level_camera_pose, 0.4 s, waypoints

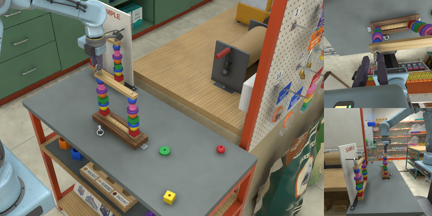R -215 694 1050, 0 100 0, 78 0 -63, 20. Camera 963, 1 65 76, 100 -2 0
R446674512500600500578500437020

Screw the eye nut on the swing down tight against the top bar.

R447669512500600500587500450020
